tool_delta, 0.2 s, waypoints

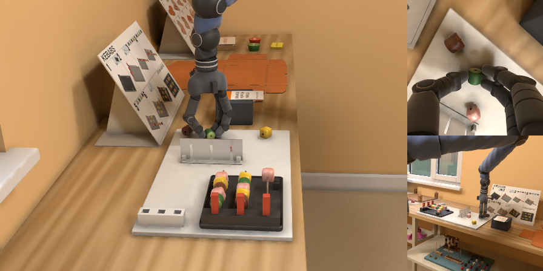R -11 612 1430, 0 100 0, 90 1 44, 23, tips 0 -24 176, 15 22 178, -15 22 178. Base. Camera 651, -2 40 92, 100 4 0

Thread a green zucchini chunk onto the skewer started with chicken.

R499500492500500500484t500514495i500491497m500490496
